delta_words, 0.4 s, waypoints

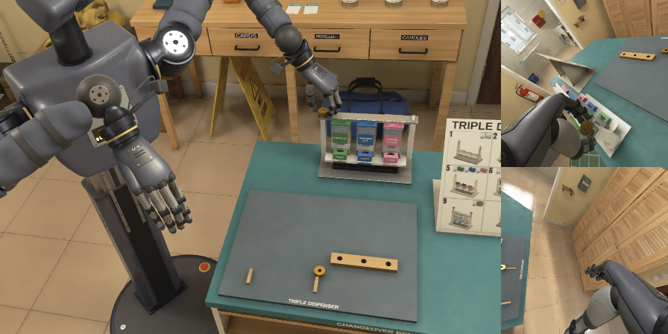R -235 678 624, 0 100 0, 64 0 -77, 96, tips 15 -12 123, 21 106 124, 4 106 125, -13 107 122, -28 104 102. L 95 913 1139, 0 100 1, -84 -1 54, 30, tips 15 -24 124, 24 -70 126, 7 -69 125, -10 -40 66, -21 -39 60. Base. Camera 1123, -8 70 71, 99 12 0

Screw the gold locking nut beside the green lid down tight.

R right 0 L right 1 ccw 40 close 1t500500500i500501500m500500500l500500500 B500500500
